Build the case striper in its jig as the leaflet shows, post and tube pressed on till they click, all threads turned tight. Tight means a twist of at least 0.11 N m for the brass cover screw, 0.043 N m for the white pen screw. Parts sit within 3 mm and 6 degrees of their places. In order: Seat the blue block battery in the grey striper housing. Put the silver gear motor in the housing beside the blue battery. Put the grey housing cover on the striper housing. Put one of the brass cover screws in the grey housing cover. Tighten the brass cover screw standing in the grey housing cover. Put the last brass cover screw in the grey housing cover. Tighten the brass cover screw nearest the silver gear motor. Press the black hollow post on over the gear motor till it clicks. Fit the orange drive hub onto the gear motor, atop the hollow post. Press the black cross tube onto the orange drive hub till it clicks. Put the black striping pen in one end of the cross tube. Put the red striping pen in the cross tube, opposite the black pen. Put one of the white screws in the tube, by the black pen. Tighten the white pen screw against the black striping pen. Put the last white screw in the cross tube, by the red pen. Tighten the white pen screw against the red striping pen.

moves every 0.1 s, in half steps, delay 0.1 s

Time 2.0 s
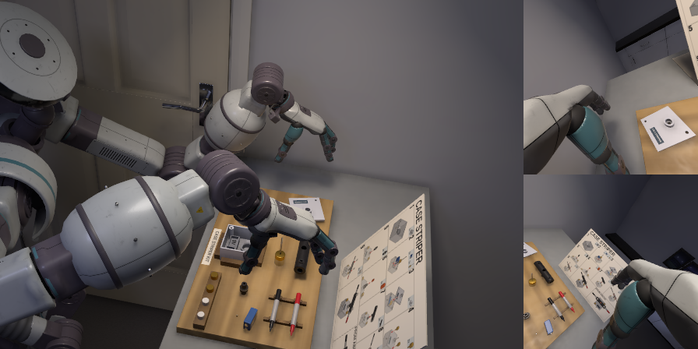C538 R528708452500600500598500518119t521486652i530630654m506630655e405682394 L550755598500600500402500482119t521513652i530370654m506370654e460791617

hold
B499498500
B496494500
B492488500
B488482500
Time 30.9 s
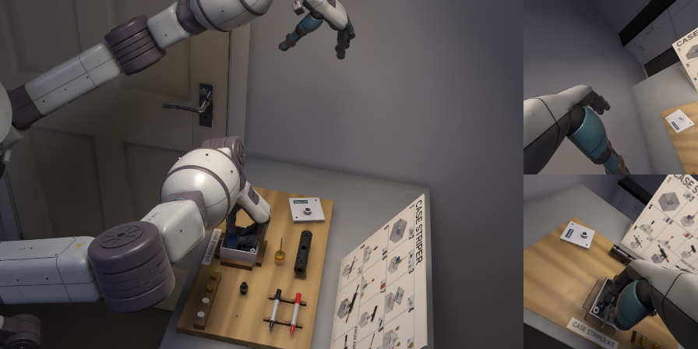C538 R507768531469595507593532481002t522548650i533571653m508571652e465685424 L545668590479593530403485479119t521514652i530370654m506370654e440675590

R498500500t499488504i501507502m501506503
Rt499487504i501506502m501508503
R500504500m501506503
R500504500m500501500
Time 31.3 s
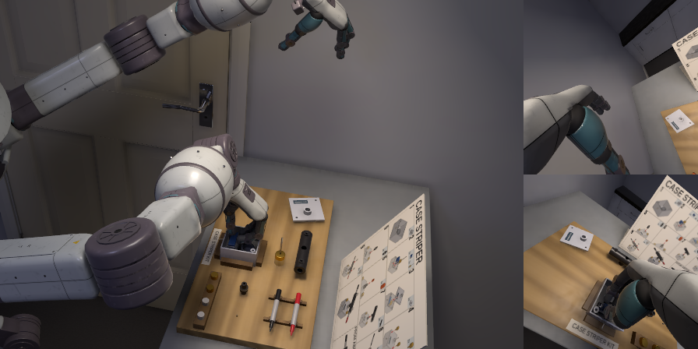C538 R506768531474596506594527481009t522544653i533574654m509574654e464683424 L545668590479593530403485479119t521514652i530370654m506370654e440675590

hold
hold
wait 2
Rt500504500i500497500m500497500
Rt500505500i500496500m500495500
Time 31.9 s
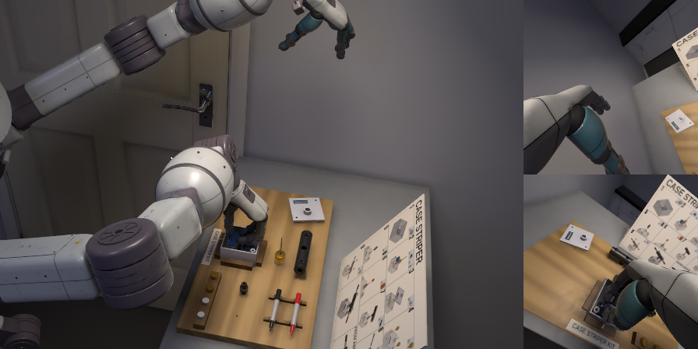C538 R506768531474596506594527481013t522541653i534574654m509575654e464683424 L545668590479593530403485479119t521514652i530370654m506370654e440675590

Rt500505500i500495500
Rt500499500i500495500m500495500
Ri500499500m500495500
Ri500501500m500498500
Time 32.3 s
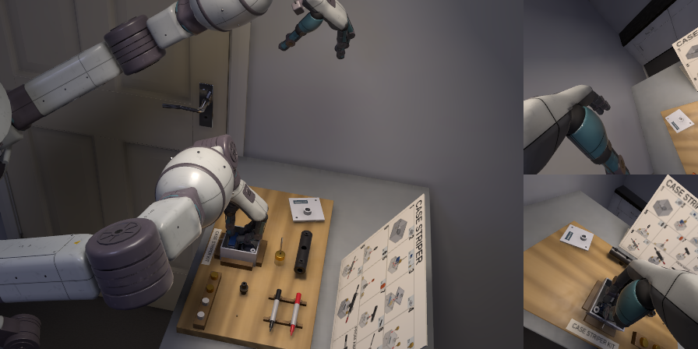C538 R506768531474596506594527481005t522544653i534570655m509570655e464683424 L545668590479593530403485479119t521514652i530370654m506370654e440675590

Rt500507498i499497499m500499499
Rt500508498
hold
hold
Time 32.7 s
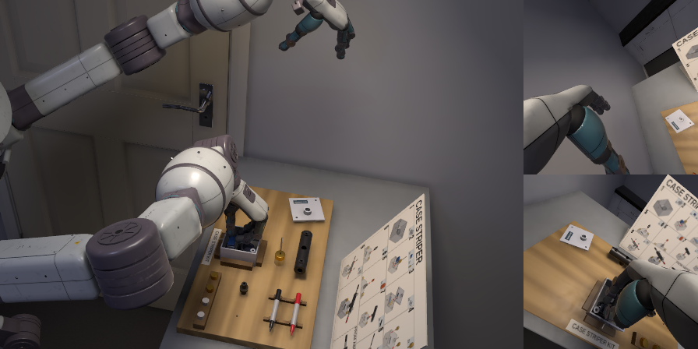C538 R507768531474596506594527481000t521547652i533568654m509568654e464683424 L545668590479593530403485479119t521514652i530370654m506370654e440675590

R500498500
R500496500
R500494500
R500494500
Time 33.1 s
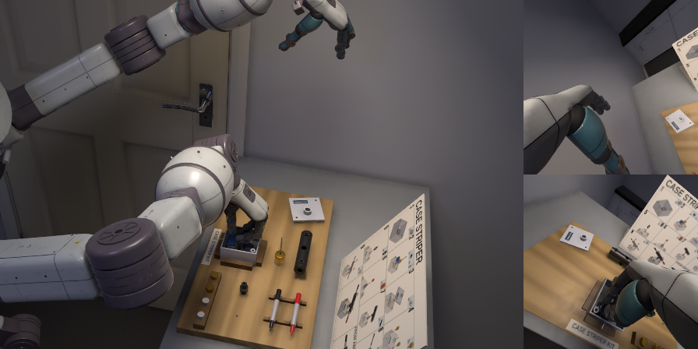C538 R506768531474596506594527481000t522550652i533567654m509568654e464683424 L545668590479593530403485479119t521514652i530370654m506370654e440675590

R500494500t500502500
R500494500i500499499m500499499
Rt500496502i501501501m500500501
Rt500498502i501498501m500497501
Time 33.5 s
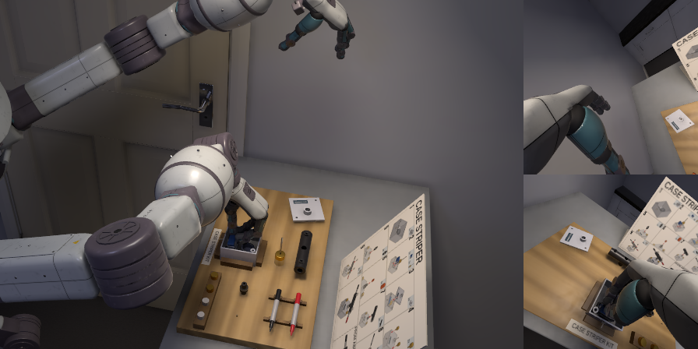C538 R506767531474596506594527481000t522551652i533566654m509567653e464683424 L545668590479593530403485479119t521514652i530370654m506370654e440675590

Rt500501501
Rt500504499i499498499m500498499
R500500500498500498500t501510497i499495498m499496498
R500498500499500496500t501515495i498493497m499493497
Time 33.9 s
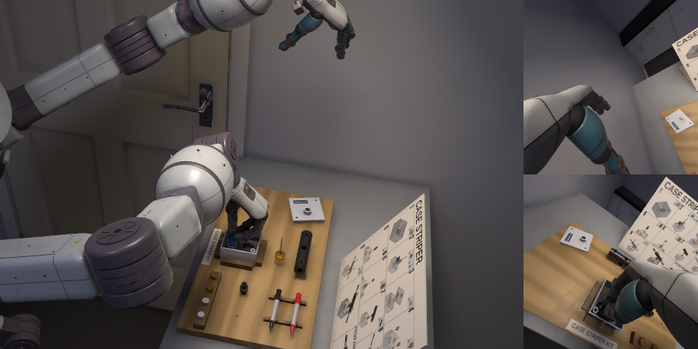C538 R507767531474596506594527481000t521551653i533565654m509565654e464683424 L545668590479593530403485479119t521514652i530370654m506370654e440675590

Rt501507498i499496499m500496499
R500500500t500502500i500499500m500499500
hold
R498498500499500494500
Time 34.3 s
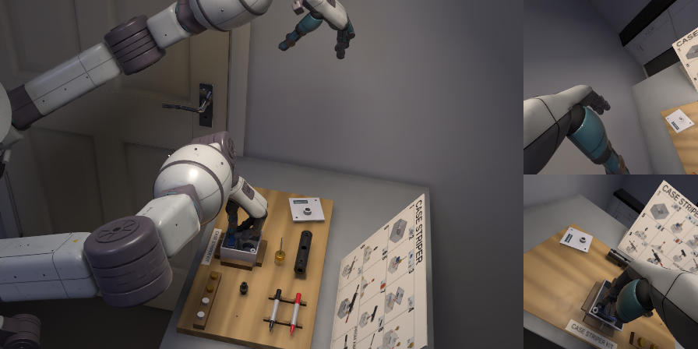C538 R506766531476597505595525481000t521551653i534564655m509564654e464682424 L545668590479593530403485479119t521514652i530370654m506370654e440675590

R496492501495500481500t500502500
R493488503493500470500
R491486503492500468500t500502499m500499500e501496508
R494490501494500475500e505510505
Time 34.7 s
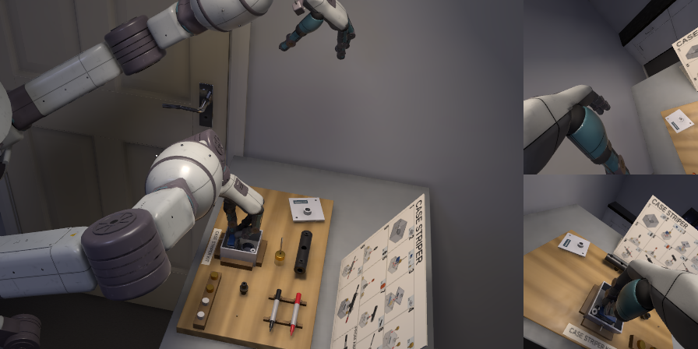C538 R506765531490599502597510480000t521551654i534564655m509564654e463679426 L545668590479593530403485479119t521514652i530370654m506370654e440675590

R498498500e504510501
R502500500499500496500e502504500
Rt500503499m500499499e502502502
hold
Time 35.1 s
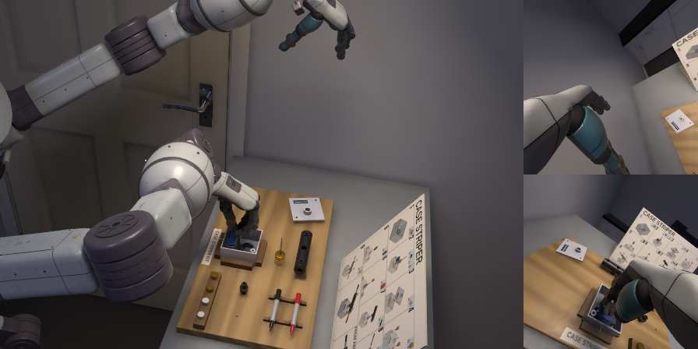C538 R506764531499600500598501480000t521551653i534564655m509564655e464681426 L545668590479593530403485479119t521514652i530370654m506370654e440675590

hold
hold
hold
hold
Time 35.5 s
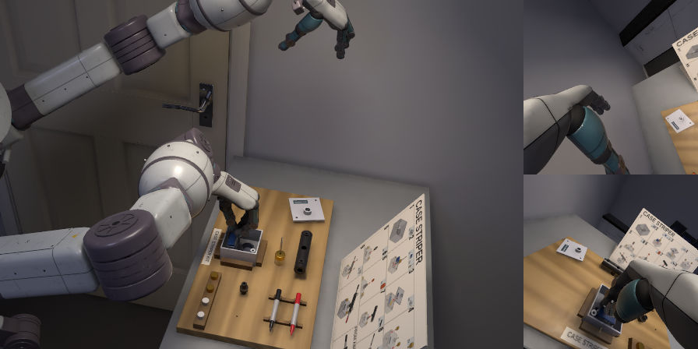C538 R506764531499600500598501480000t521551653i534564655m509564654e464681426 L545668590479593530403485479119t521514652i530370654m506370654e440675590

Rt500498501i500505502m500497498
Rt499482503i501520504m498488485
Rt498458503i495547503m498484464
Rt497450500i490553498m499491450
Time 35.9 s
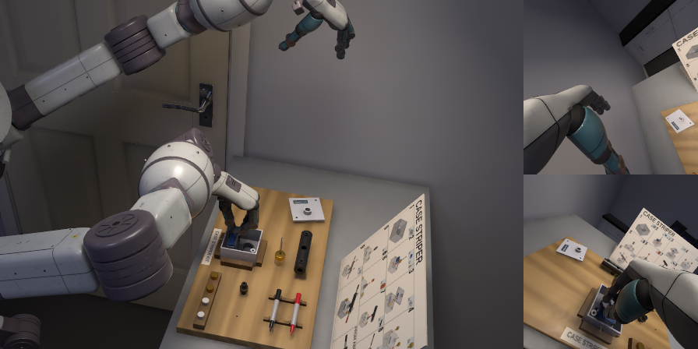C538 R506764531499600500598501480006t521540655i535578658m508555644e464681426 L545668590479593530403485479119t521514652i530370654m506370654e440675590

Rt502461497i491537495m501501461
Rt502473495i493520494m502504481
Ri496509497m501502495
Rm501502496
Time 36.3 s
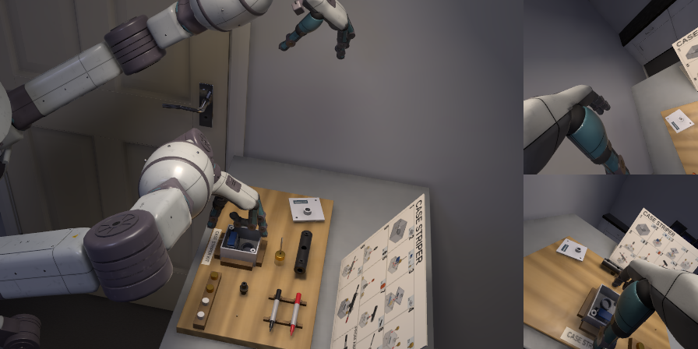C538 R506764531499600500598501480078t521491653i524627654m508552597e464681426 L545668590479593530403485479119t521514652i530370654m506370654e440675590

Rm500502496
R500500500500498500500t500504501i499499500m500502497
R500498500500492500500t500508501i499496501
R500496498502486500500t500511501i499493502
